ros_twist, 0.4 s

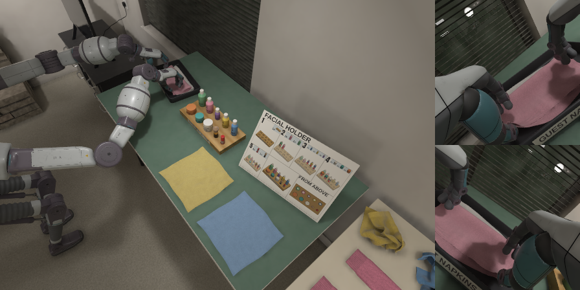R 1029 -86 55, 23 1 -97, 97 4 23, 30, tips 22 33 153, 30 83 154, 6 84 154. L 1053 103 56, 21 -6 -97, -93 29 -22, 31, tips 21 -32 153, 30 -83 155, 6 -84 154. Base. Camera 508 -1185 1054, 36 48 -80, 79 -61 -1

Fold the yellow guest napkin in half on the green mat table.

right_twist: {linear: {x: -0.082, y: 0.013, z: 0.096}, angular: {x: -0.01, y: -0.02, z: 0.00}}
right_gripper: {position: 0.031}
right_thumb: {thumb_x: 0.000, thumb_y: 0.000, thumb_z: 0.000}
right_index: {index_x: 0.000, index_y: 0.000, index_z: 0.000}
right_middle: {middle_x: 0.000, middle_y: 0.000, middle_z: 0.000}
left_twist: {linear: {x: -0.082, y: 0.009, z: 0.097}, angular: {x: -0.01, y: -0.02, z: 0.00}}
left_gripper: {position: 0.031}
left_thumb: {thumb_x: 0.000, thumb_y: 0.000, thumb_z: 0.000}
left_index: {index_x: 0.000, index_y: 0.000, index_z: 0.000}
left_middle: {middle_x: 0.000, middle_y: 0.000, middle_z: 0.000}
cmd_vel: {linear: {x: 0.000, y: 0.000}, angular: {z: 0.000}}
